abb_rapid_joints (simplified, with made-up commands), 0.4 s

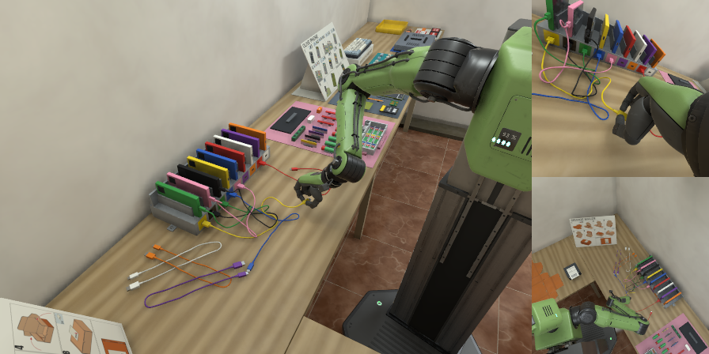R joints -52 53 131 -94 141, 168 -425 54, 12 -5 -99, -17 -99 3, 1, tips 18 36 106, 18 59 107, 6 45 62, -10 43 56. Torso joints 771. Base. Camera 805 26 789, -56 -54 -63, -68 73 -2
MoveAbsJ [-52.0,52.8,131.2,-93.9,140.8], v10, fine, tool0;
g_MoveTo 1.3;
Set_thumb [18.3,36.0,105.7];
Set_index [18.3,59.1,107.3];
Set_middle [6.4,45.4,62.2];
Set_ring [-10.1,43.4,55.8];
Set_torso [771.4];
Set_base [0.0,0.0,0.0];

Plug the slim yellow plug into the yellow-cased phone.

MoveAbsJ [-52.7,50.4,134.0,-100.2,143.3], v80, fine, tool0;
g_MoveTo 0.0;
Set_thumb [18.5,40.3,103.7];
Set_index [19.1,54.3,104.5];
Set_middle [6.5,45.2,62.0];
Set_ring [-10.1,42.7,55.3];
Set_base [0.0,0.0,-0.1];
